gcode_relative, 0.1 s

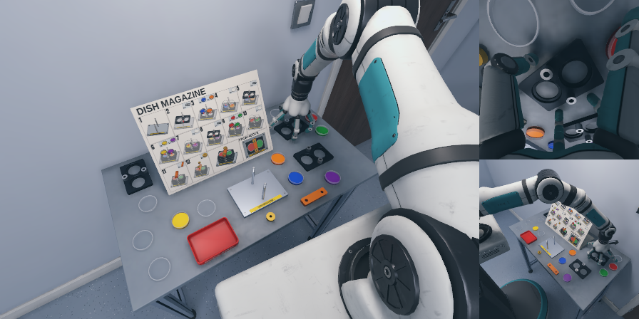R 659 -275 19, 0 0 -100, -98 -19 0, 110, tips 0 -63 147, 113 -36 129, 37 51 147, -37 51 146, -112 -37 129. Base. Camera 96 205 687, 57 -25 -78, -40 -92 0

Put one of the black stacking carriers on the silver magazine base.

G4 P0
